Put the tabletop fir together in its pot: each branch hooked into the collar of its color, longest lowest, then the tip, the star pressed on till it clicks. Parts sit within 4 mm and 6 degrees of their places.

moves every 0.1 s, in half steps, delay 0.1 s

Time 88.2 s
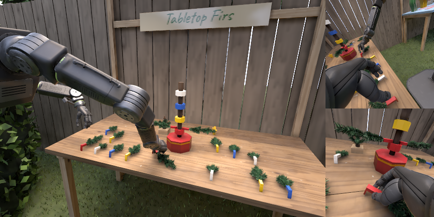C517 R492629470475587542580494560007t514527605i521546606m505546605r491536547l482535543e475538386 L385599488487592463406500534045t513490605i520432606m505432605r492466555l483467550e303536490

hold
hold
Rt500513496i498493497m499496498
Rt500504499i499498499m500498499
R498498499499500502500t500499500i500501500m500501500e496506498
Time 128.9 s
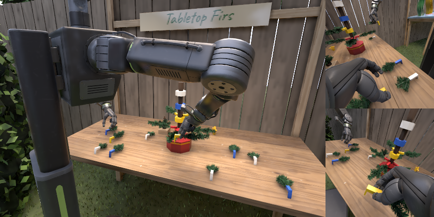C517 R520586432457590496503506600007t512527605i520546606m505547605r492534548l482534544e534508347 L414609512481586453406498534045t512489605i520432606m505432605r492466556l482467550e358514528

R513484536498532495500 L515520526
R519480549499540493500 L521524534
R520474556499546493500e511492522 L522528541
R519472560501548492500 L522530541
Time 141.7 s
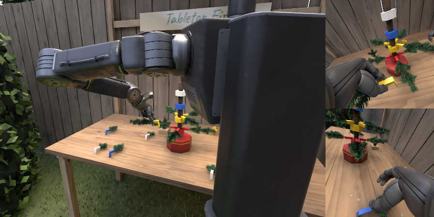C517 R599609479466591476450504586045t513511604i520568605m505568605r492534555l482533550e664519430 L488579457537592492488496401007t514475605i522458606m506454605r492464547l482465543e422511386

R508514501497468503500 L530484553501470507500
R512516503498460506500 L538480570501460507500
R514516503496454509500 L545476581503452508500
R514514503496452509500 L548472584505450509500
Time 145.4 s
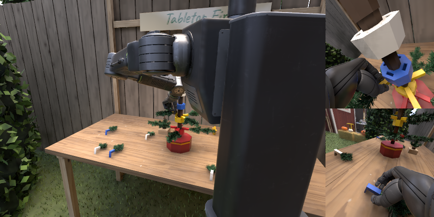C517 R601629473484586452406501534019t513522605i520554605m505554605r492534555l482533550e646542437 L514579491515598513557502418006t517476605i516456606m505457603r492464547l482465543e455512436

Ri500495500m500495500 L499538497e517494511
Rt500505500i500495500m500495500 L499528497e515492511
Rt500505500i500495500m500495500 Lt499479493m499502499
Rt499500500i500494500m500499500 L502506501
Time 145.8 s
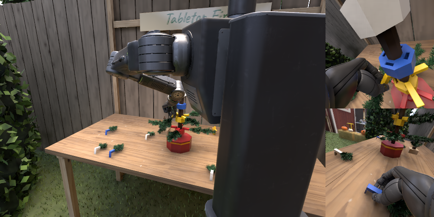C517 R600629473484586452406501534010t513526605i520548606m505549606r492534555l482533550e646542437 L514584491515598513557502418007t517475605i519455606m506456604r492464547l482465543e457511437

Rt500505499i499498499m500498499
Rt501511496i499496497m500496497r500500498l500500498
Rt502518494i498494497m500494497 Lt498480493m500504498
Rt501513496i499495498m500495498
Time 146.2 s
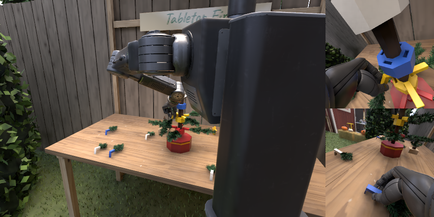C517 R601629473484586452406501534008t513527605i520547605m505548605r492534555l482533549e646542437 L514585491515598513557502418007t516475605i519455606m505455604r492464547l482465543e458511437

Rt500503500i500498500m500498500r500500501l500500501 L500494496
Rt500497501i500499500m499500500 L496486494
Rt500497500i500501500m499501500 L483476489e485474494
Rt500497500i500502500m500502500r500500501l500500501 L468468483t497480493m500503498e473460487
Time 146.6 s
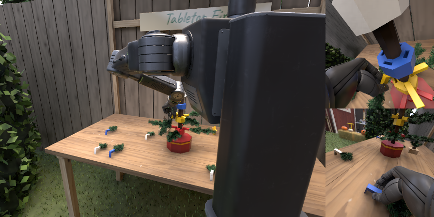C517 R601629473484586452406501534010t513525605i520548606m505548606r492534555l482533549e646542437 L513584491515598513557502418007t516475605i519455606m505456604r492464547l482465543e457510437

Rt500497500i500503500m500503500 L444466477498504499500e453454472
R498496499t500494500i500507500m500507500 L421470472497508497500e428462449
R500486504t500491500i500512500m500511500 L397490466493518495500e404480422
R504470512t500487500i500516500m500515500 L380512460492526493500i499510496m499508497e397488404
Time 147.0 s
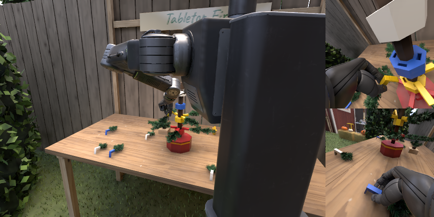C517 R601629473484586452406501534019t513521605i520553606m505553606r492534555l482533550e646542437 L505579488516598512555501416007t511474605i519456606m506452605r492464547l482465543e447504430

R507448516i500514500m500513500 L377538447488532493500
R508428512t500495499 L383558437488536493500
R505416483i500503499 L395574424489532500500
R501414451 L406586418494528508500t505479494i497506498m499509496e447544409
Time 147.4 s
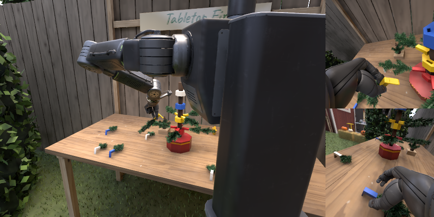C517 R602622476484586452406501534045t513510605i520568606m505568606r492534555l482533550e651536437 L487585480521598503540494408007t509475605i521459605m506452606r492464547l482465543e433505414

R496424431 L416592420501518520500e464558425
R493438428 L426596427506508528500t507479494
R493460448 L442584442509500530500
R496478468 L458566459510496528500i498509497
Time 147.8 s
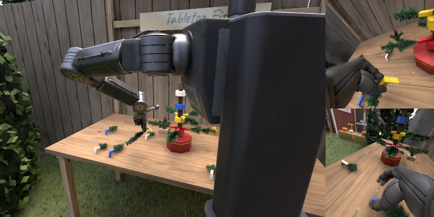C517 R601610466484587453406501534045t513511604i520568605m505568606r492534555l482533550e661528430 L473600468511599501531497405007t511474605i520457606m506453606r492464547l482465543e428513404

L476540475
L488520487506496511500
L496506494502498505500
hold
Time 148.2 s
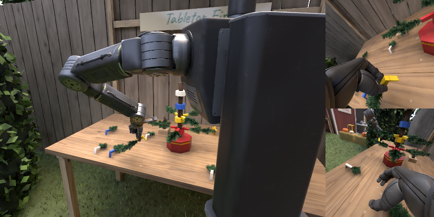C517 R601609464484586452406501534045t513511604i520568605m505568606r492534555l482533550e662527429 L469606465501600505533505406007t512474605i521456606m505453606r492464547l482465543e428517403

hold
L499500497
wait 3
L499502497
hold
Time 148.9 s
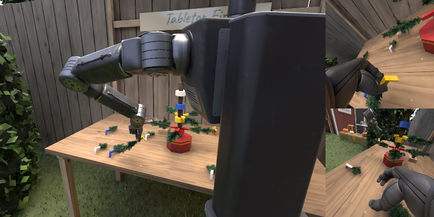C517 R601609464484586452406501534045t513511604i520568605m505568606r492534555l482533550e662527429 L469606464501600505533505406007t512474605i521456606m505453606r492464547l482465543e429517403

hold
hold
L501498498
Lt504479493i496510496m499507496
hold
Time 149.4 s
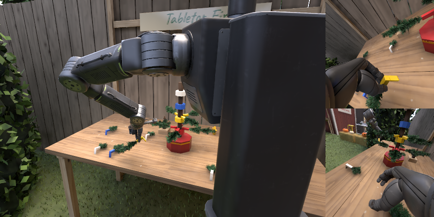C517 R601609464484586452406501534045t513511604i520568605m505568606r492534555l482533550e662527429 L469607464501600505533505406007t512474605i521456606m505453606r492464547l482465543e429518403

L501508498
L503522499501500498500
L505540498500500494500
L509554499501498492500
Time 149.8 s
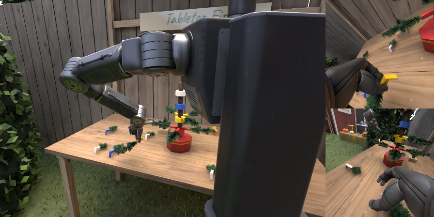C517 R601609464484586452406501534045t513511604i520568605m505568606r492534555l482533550e662527429 L469609464501600505533504406007t514474605i519455606m505454605r492464547l482465543e429519404

L511558500502498484500
L514554502504498474500e510532502
L517550501506500464500e506530492
L517546501509500456500e503534482
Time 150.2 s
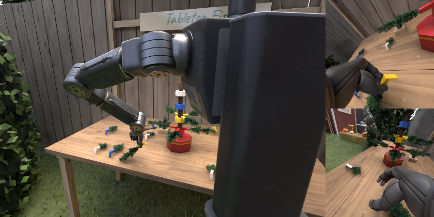C517 R601609464484586452406501534045t513511604i520568605m505568606r492534555l482533550e662527429 L471617465511599506534502406007t514474605i519455606m505454605r492464547l482465543e431524404

L515544500508500454500t501480493
L513544499509500452500
L510540497507500455500
L508536497507500462500i498512495m500505498
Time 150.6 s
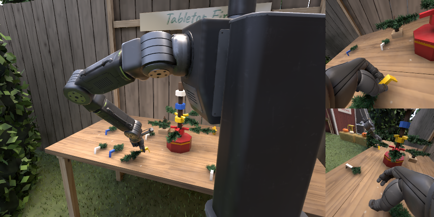C517 R601609464484586452406501534045t513511604i520568605m505568606r492534555l482533550e662527429 L474624466534593511534498406007t513474605i519455606m505455604r492464547l482465543e432531400

L503526497505500472500
L502516496
hold
hold
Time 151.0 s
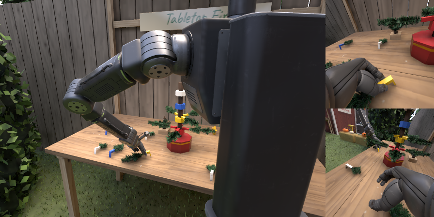C517 R601609464484586452406501534045t513511604i520568605m505568606r492534555l482533550e662527429 L476628465547587513533495406007t513474605i519455606m505454604r492464547l482465543e432536396

hold
hold
Lt500480493m500505499
hold
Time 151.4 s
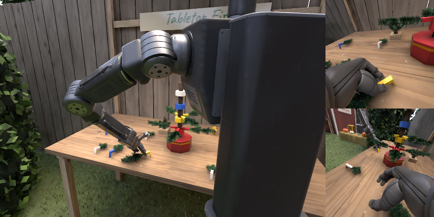C517 R601609464484586452406501534045t513511604i520568605m505568606r492534555l482533550e662527429 L476629465548587513534496406007t513474605i519454606m505454605r492464547l482465543e432536396

hold
L500498500
hold
hold
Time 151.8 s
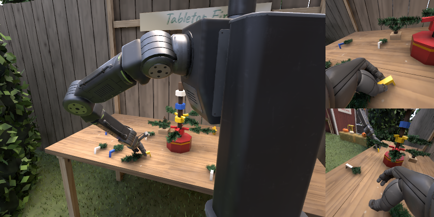C517 R601609464484586452406501534045t513511604i520568605m505568606r492534555l482533550e662527429 L476628466548587513534496406007t512474605i519454606m505454605r492464547l482465543e432536396

hold
L501498498t500485495i499510497m500504498
Lt500495499i500503499m500501499
Lt500501500i500499500m500499500
L501500498503500499500t500501500i499498500m500499500
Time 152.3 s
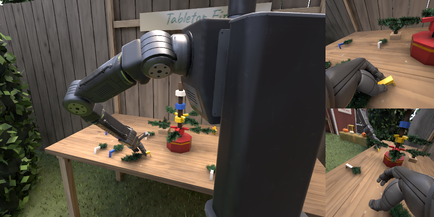C517 R601609464484586452406501534045t513511604i520568605m505568606r492534555l482533550e662527429 L476628466548587513534496406009t512475605i519454607m506453605r492464547l482465543e432536396

L502502496504502500500t500502500i499498500m500498500
L502502494506502500500t500502500i499498500m500498500
L502502494506502500500t500505500i499494500m500494500r500501501l500500501
L502502494506502500500t500508499i500488499m500490500l500500502
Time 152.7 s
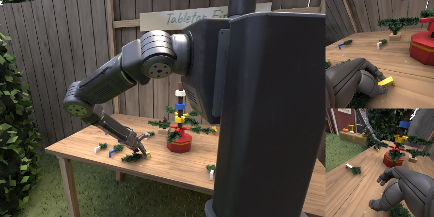C517 R601609464484586452406501534045t513511604i520568605m505568606r492534555l482533550e662527429 L476629465548587515533498406015t512478605i518451607m506450605r492464547l482465543e433537394

Lt500505499i501489499m500490500r500502505l500502504
Lt500502499r500501504l501503504
L499498497502502501500t501499500l501501504
Li501500500r500500502l501500503
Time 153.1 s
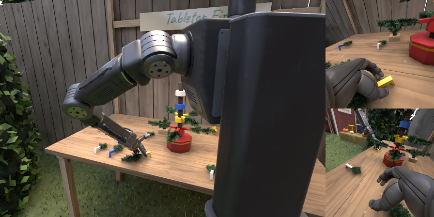C517 R601609464484586452406501534045t513511604i520568605m505568606r492534555l482533550e662527429 L476629465548586516532500405029t512482604i519440606m506440605r492466551l482467548e433538393

hold
L501500498r500500502
Lt500496500i500504500m500503500r500500503l500500501
Lt500494500i500506500m500506500
Lt500494500i500506500
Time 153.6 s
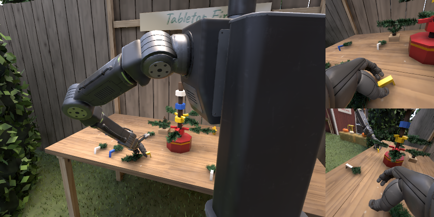C517 R601609464484586452406501534045t513511604i520568605m505568606r492534555l482533550e662527429 L476629465548586516531500405025t513480605i520442606m506441606r492466554l482467550e433538393

Lt500495500i500506500m500506500
Lt500495500i500506500m500506500
Lt500495500i500506500m500506500
Lt500495500i500507500m499506500
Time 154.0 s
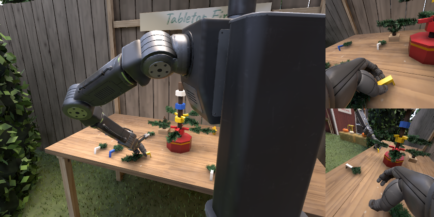C517 R601609464484586452406501534045t513511604i520568605m505568606r492534555l482533550e662527429 L476629465548586516531500405011t513473605i520450606m506449606r492466555l482467550e433538393

Lt500499499i500502499m499506499
Lt500493497i499504498m499503498
Lt501486495i499505497m500504497r500500498l500500498
Lt502481494i499507498m500505497
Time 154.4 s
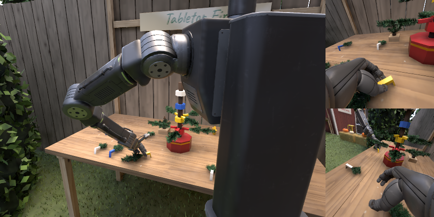C517 R601609464484586452406501534045t513511604i520568605m505568606r492534555l482533550e662527429 L476629465548586516531500405009t513473605i520452605m505452605r492466555l482467550e433538393

Lt501483494i499508497m500506497r500500497
Lt501484495l501500498
Lt501485495r500500498
Lr500500498l501500498
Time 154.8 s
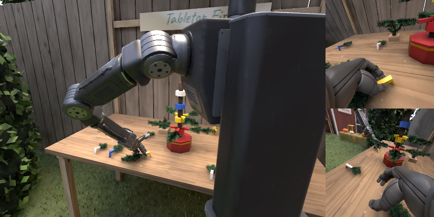C517 R601609464484586452406501534045t513511604i520568605m505568606r492534555l482533550e662527429 L476629465548586516531500405007t513471604i521452605m506451605r492466552l482467547e433538393

hold
Lm499507497r499500498l500500498
R502500501
R504506510 L501494498t502485495i497508497r500500498l500500498
R508512523 L501486498
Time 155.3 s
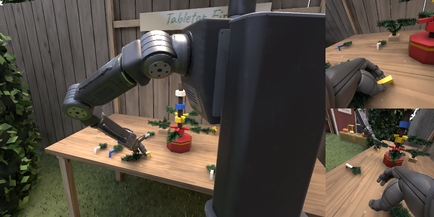C517 R601609464484586452406501534045t513511604i520568605m505568606r492534555l482533550e661527430 L476629465548586516531500405007t512471604i521452605m505451605r492466549l482467545e433538393

R513518538 L504466502
R516524550 L508444506499498502500r500499499l500499499
R518528555502500501500 L521418517498496504500e482440529
R520530558 L535402525497496507500e484430543
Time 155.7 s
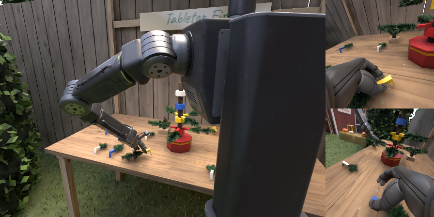C517 R603612471483586452406501534045t513511604i520568605m505568606r492534555l482533550e657531433 L477622466547587516532500405007t512471604i519452605m505451605r492465548l482466544e430533394

R518526551 L549390533495494511500e491424555
R515520543502500501500 L558386539495494513500r499499499l500499499
R508512527 L563382541492494514500
L565382542492494514500
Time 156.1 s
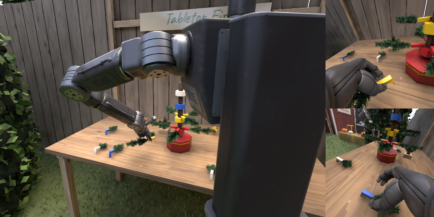C517 R606616479483586452406500534045t513511604i520568605m505568606r492534555l482533550e651535437 L486603473540590516536500407007t512471604i519452605m505451605r491465547l482465543e430522403

L567380543492494514500e522438572
L569380543494494515500e530440575
L569382543493494517500e535436577
L569386543494494515500e547440580
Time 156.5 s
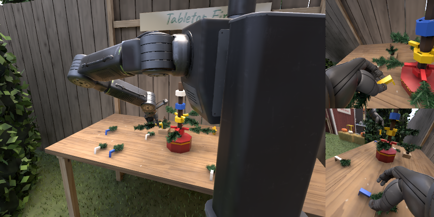C517 R606616479483586453406500534045t513511604i520568605m505568606r492534555l482533550e651535437 L495587479534593514540500408007t512471604i519452605m505451605r491465547l482465543e433513413

L567406543495494513500
L566432540495496511500
L558468532
L547494523
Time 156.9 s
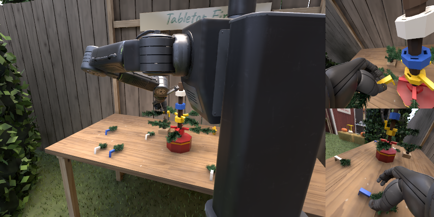C517 R606617479483586453406500534045t513511604i520568605m505568606r492534555l482533550e651535437 L505575486527595512542500409007t512471604i519452605m505451605r491465547l482465543e441507424

L530504512
hold
R499498497
L501500498
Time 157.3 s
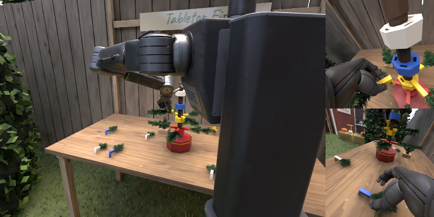C517 R606616479483586453406500534045t513511604i520568605m505568606r492534555l482533550e651535437 L509576488527596512542500409007t512471604i519452605m505451605r491465547l482465543e444508427

hold
hold
R492512493t500506500i500495500m500495499 L523498512503498503500
R486526486500496500500 L544498520504496506500e543504537
R480542479m500495500 L544502520e545506538
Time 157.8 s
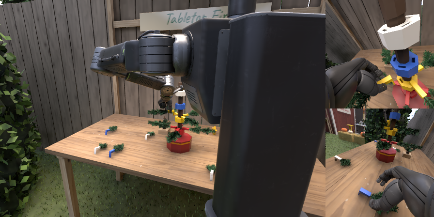C517 R605618479483586453406500534038t513514604i520565605m505565605r492534555l482533550e650536437 L512576489525596513543501410007t512471604i519452605m505451605r491465547l482465543e447508430

R478548476500494500500t500504500i500496500m500496500 L530508512e531502526
R480548475t500503500i500496500m500496500 L512514503
R484542476t500503500i500496500m500495500 L501520498
R488534478t500503500i500496500m500495500 L499526497
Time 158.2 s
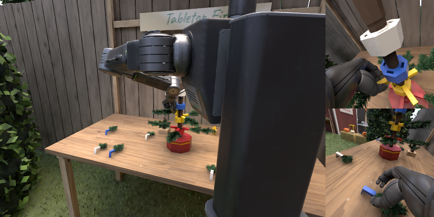C517 R602626475484586452405500531029t513518604i520560605m505560605r492534555l482533550e647541437 L515577491524596514543503410007t512471604i519452605m505451605r491465547l482465543e451509433

R492528482t500503500i500496500m500496500 L499532497
R495518487t500503500i500496500m500495500 L499536497
Rt500503500i500496500m500495500 L499538497
Rt500504500i500496500 L499528497
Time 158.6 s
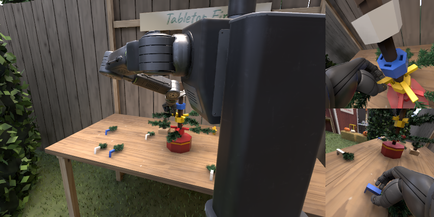C517 R601629473484586452405500531020t513522604i520555605m505554605r492534555l482533550e645543437 L515583491524596514543503410007t512471604i519452605m505451605r491465547l482465543e451513433

Ri500496500m500495500 L499516497
Rt499504500i500496500m500495500
Rt499504500i500496500m500495500
Rt500504500i500496500m500495500
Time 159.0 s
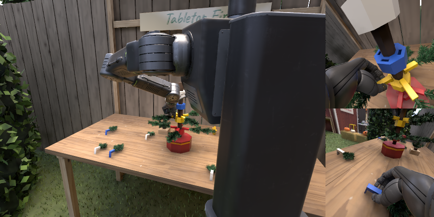C517 R601629473484586452405500531011t513525604i520551605m505549605r492534555l482533550e645543437 L515585491524596515543503410007t512471604i519452605m505451605r491465547l482465543e452514433

Rt500499500i500496500m501500500
Rt500499500i500496500 Lt501489496i499506498m500505497
R499496497i500495500m500501499 Lt500496499i500502499m500502499
R501490498t500503500i499500500m500498500e502490505 Lt500501500i500499500m500499500
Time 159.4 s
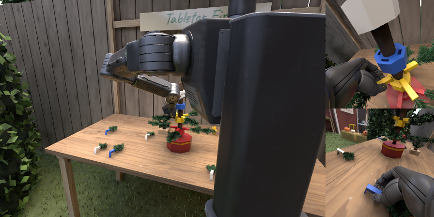C517 R601629473484586452405500531011t513524605i521546606m506549605r492534555l482533550e645543437 L515585491524596514543503410008t512472604i519452605m505451605r491465547l482465543e452514433

R500474500t501509498i499498499m499496499r500500499l500500499e514478503 Lt500501500m500498500
R500456500501502498500t502515496i498496498m499493498r500500497l500500498e528466501 Lt500502500i500498500m500498500
R502436505503508499500t502516494i499493497m499492496l501500498e542454493 Lt500502500i500497500m500497500
R506420511503514497500t501515495l501500498 L497496497t500505500i500493500m500494500r500500501l500501501
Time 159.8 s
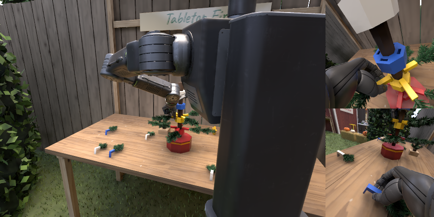C517 R602624474484587453405500532007t513527604i520547605m505547606r492534553l482533548e649538437 L515585491524596514543503410013t512474605i519450605m505449605r491465547l482465543e452514433

R510410517504522495500t501515495i499492497m500492496r500500498l501501498 L493484495t501510500i500489500m500489500r500502503
R511406522506528496500r500500498 L486470492t501514500i500485500m500485500r500501505l500502504
R511406526506530496500r500500498l500500498 L473448482501504498500i500488500m500488500r500501503e467462480
R511406526506532496500r500500498l500500498 L458432472501508498500t500507500r500500502l501502503
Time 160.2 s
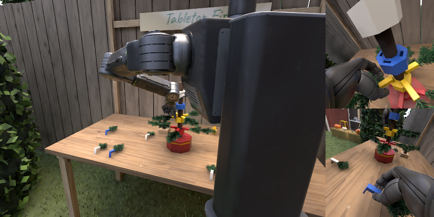C517 R603611477481588458410502544007t513527604i521546605m506547605r492534551l483534546e658529433 L514582490524596514543503410039t513487605i519435606m505435605r491466551l481467546e450512432

R511406526506532496500 L436428455499518497500r500500502l501500504
R511404526507532494500m499492496r500500498l500500498 L422434438499528497500
R513406527507532494500 L408448423499536497500r500500502
R513406527507532494500e523466481 L402462412497544497500r500500502e403462363
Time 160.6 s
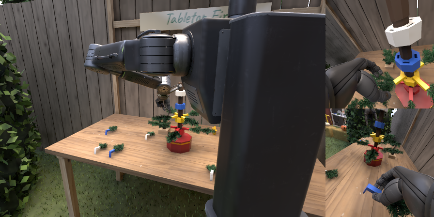C517 R605594483477591465421503561007t513527604i521546605m505547605r492533549l482534544e665520428 L501571481527596510529502404045t513490605i519432605m505432605r491466554l482467550e436504419

R513406527509532495500r499501499l500501499e525452476 L399480409497546497500e414470350
R513406527509532495500e523450475 L401498410497548497500r500500502e432480349
R513406527509532495500 L407520415497550497500e445500361
R513406527507532494500 L415542422497550497500e460518376
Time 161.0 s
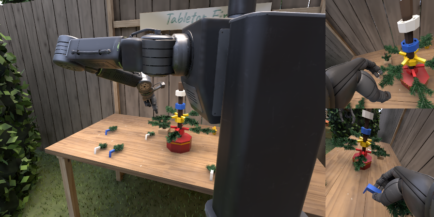C517 R607582487474593473431502572007t513527604i521546605m505547605r491534548l482535543e669512424 L488570468529596502507500400045t513490605i519432605m505432605r491466555l482467550e424501397

R513408527507532494500r500501499 L425566435498550495500e477528408
R512408529507532494500 L435588447500548496500e490534446
R514408529509532495500 L448606464500546496500e500534489
R514412529508532497500 L462616478499544497500e507540520
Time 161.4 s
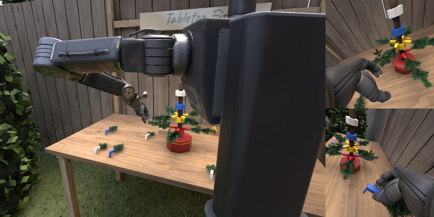C517 R609568492474594481444502583007t513527604i521546605m505547605r492535547l482535543e671507420 L477582459531595492480499402045t513490605i519432605m505432605r491466556l482467550e421505385

R512422524506528496500 L473608491501538498500
R510438519505522498500 L485592500503528499500
R506458511503514497500 L491560501503518499500
L496532500
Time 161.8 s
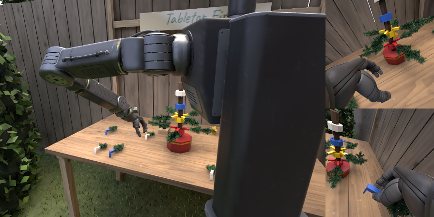C517 R611557496473595487456500590007t513527604i521546605m505547605r492535547l482535543e672505418 L474598458531594487464499407045t513490605i519432605m505432605r491466556l482467550e423512390

hold
hold
hold
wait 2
B501504497
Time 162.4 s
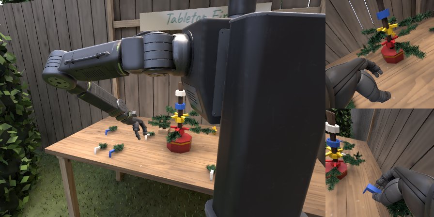C517 R611556496473596488457500590007t513527604i521546605m505547605r492535547l482535543e672505418 L474599458530594487462499408045t513490605i519432605m505432605r491466556l482467550e423513391

B503510492
B504518486
B506525480
B508532475
